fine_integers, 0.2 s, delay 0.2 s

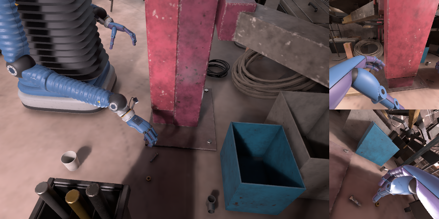R 611 -478 170, 22 -9 -97, 84 -48 23, 30, tips 15 19 144, 23 64 142, 6 64 142, -10 65 137. L 386 49 366, 26 -67 -69, -96 -22 -15, 116, tips 15 27 139, 23 -111 142, 6 -111 142, -11 -112 137. Camera 744 -1084 1011, -6 70 -72, 100 9 0
61071,-47804,16956,25490,14817,2155,2995,1503,1886,14442,2337,6359,14245,594,6402,14193,-1042,6466,13743,38603,4858,36573,19710,-16796,9762,11620,1510,2678,13883,2303,-11090,14216,602,-11082,14210,-1051,-11151,13746

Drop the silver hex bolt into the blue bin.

61055,-47802,13066,25481,14809,2165,2988,1507,1856,14430,2342,6376,14251,592,6408,14190,-1044,6461,13746,38600,4909,32741,19712,-16793,9780,11620,1505,2676,13883,2307,-11089,14217,604,-11079,14211,-1056,-11148,13747
